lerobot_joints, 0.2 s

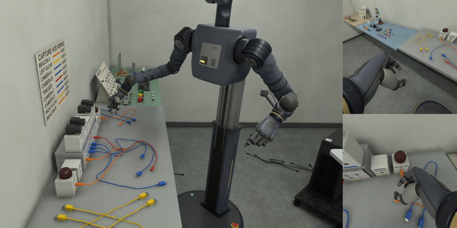R joints -32 40 23 100 38 -47 71, 372 -518 91, 35 41 -84, 41 -87 -26, 9, tips 16 27 123, 17 59 123, 7 44 73, -10 40 65, -21 39 59. L joints -46 13 52 137 70 -67 8, 264 372 240, 19 -49 -85, -93 -37 0, 17, tips 15 -24 124, 15 -69 125, 6 -43 74, -10 -40 66, -22 -39 59. Torso joints 909. Base. Camera 1181 874 776, -63 -67 -40, -74 67 5
{"right_j1.pos": -32.2, "right_j2.pos": 39.5, "right_j3.pos": 22.9, "right_j4.pos": 100.5, "right_j5.pos": 37.6, "right_j6.pos": -47.4, "right_j7.pos": 71.1, "right_grip.pos": 9, "right_thumb_x.pos": 15.8, "right_thumb_y.pos": 27.4, "right_thumb_z.pos": 123.0, "right_index_x.pos": 16.5, "right_index_y.pos": 59.5, "right_index_z.pos": 123.0, "right_middle_x.pos": 6.5, "right_middle_y.pos": 43.5, "right_middle_z.pos": 72.9, "right_ring_x.pos": -9.7, "right_ring_y.pos": 40.0, "right_ring_z.pos": 64.9, "right_little_x.pos": -21.4, "right_little_y.pos": 39.2, "right_little_z.pos": 58.7, "left_j1.pos": -45.6, "left_j2.pos": 12.6, "left_j3.pos": 51.6, "left_j4.pos": 136.6, "left_j5.pos": 70.4, "left_j6.pos": -67.3, "left_j7.pos": 8.2, "left_grip.pos": 18, "left_thumb_x.pos": 15.2, "left_thumb_y.pos": -24.4, "left_thumb_z.pos": 124.4, "left_index_x.pos": 14.8, "left_index_y.pos": -69.2, "left_index_z.pos": 125.4, "left_middle_x.pos": 6.2, "left_middle_y.pos": -43.5, "left_middle_z.pos": 73.9, "left_ring_x.pos": -9.6, "left_ring_y.pos": -40.4, "left_ring_z.pos": 65.6, "left_little_x.pos": -21.6, "left_little_y.pos": -38.7, "left_little_z.pos": 59.3, "t1.pos": 909.2, "forward.pos": 0.0, "left.pos": 0.0, "turn_left.pos": 0.0}

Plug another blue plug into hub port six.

{"right_j1.pos": -35.3, "right_j2.pos": 48.0, "right_j3.pos": 20.2, "right_j4.pos": 95.5, "right_j5.pos": 56.4, "right_j6.pos": -40.6, "right_j7.pos": 54.7, "right_grip.pos": 8, "right_thumb_x.pos": 14.8, "right_thumb_y.pos": 24.4, "right_thumb_z.pos": 123.9, "right_index_x.pos": 14.5, "right_index_y.pos": 68.4, "right_index_z.pos": 125.0, "right_middle_x.pos": 6.5, "right_middle_y.pos": 43.5, "right_middle_z.pos": 73.9, "right_ring_x.pos": -9.7, "right_ring_y.pos": 40.0, "right_ring_z.pos": 65.9, "right_little_x.pos": -21.4, "right_little_y.pos": 39.3, "right_little_z.pos": 59.7, "left_j1.pos": -45.6, "left_j2.pos": 12.6, "left_j3.pos": 51.6, "left_j4.pos": 136.6, "left_j5.pos": 70.4, "left_j6.pos": -67.3, "left_j7.pos": 8.2, "left_grip.pos": 17, "left_thumb_x.pos": 15.1, "left_thumb_y.pos": -24.5, "left_thumb_z.pos": 124.4, "left_index_x.pos": 14.6, "left_index_y.pos": -68.7, "left_index_z.pos": 125.3, "left_middle_x.pos": 5.8, "left_middle_y.pos": -43.3, "left_middle_z.pos": 73.7, "left_ring_x.pos": -9.7, "left_ring_y.pos": -39.7, "left_ring_z.pos": 65.1, "left_little_x.pos": -21.4, "left_little_y.pos": -38.7, "left_little_z.pos": 59.4, "t1.pos": 909.2, "forward.pos": 0.1, "left.pos": 0.0, "turn_left.pos": 0.0}
